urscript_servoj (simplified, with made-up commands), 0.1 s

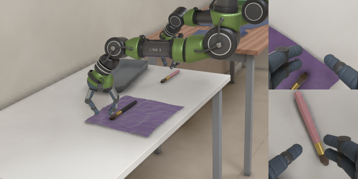R joints 5 -2 90 -13 -49 -159, 509 -280 68, 0 0 -100, -93 36 0, 31, tips 0 -25 145, 12 23 146, -12 24 146. L joints 7 -2 92 -14 -52 -157, 511 298 84, 0 0 -100, 90 43 0, 32, tips 0 25 146, 12 -24 146, -12 -24 146. Torso joints 779. Base. Camera -281 1502 718, 45 -82 -37, -89 -46 -7
right: servoj([0.0948, -0.0415, 1.5691, -0.2295, -0.8599, -2.7738])
right: rq_move(192)
right: set_thumb([0.000, -0.025, 0.145])
right: set_index([0.012, 0.023, 0.146])
right: set_middle([-0.012, 0.024, 0.146])
left: servoj([0.1301, -0.0312, 1.6064, -0.2480, -0.9157, -2.7437])
left: rq_move(191)
left: set_thumb([0.000, 0.025, 0.146])
left: set_index([0.012, -0.024, 0.146])
left: set_middle([-0.012, -0.024, 0.146])
set_torso([0.779])
set_base([0.000, 0.000, 0.0000])

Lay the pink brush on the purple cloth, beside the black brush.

right: servoj([0.0945, -0.0408, 1.5617, -0.2311, -0.8534, -2.7713])
right: rq_move(190)
right: set_thumb([0.000, -0.026, 0.145])
right: set_index([0.012, 0.025, 0.146])
right: set_middle([-0.012, 0.025, 0.146])
left: rq_move(190)
left: set_index([0.012, -0.024, 0.147])
left: set_middle([-0.012, -0.024, 0.147])
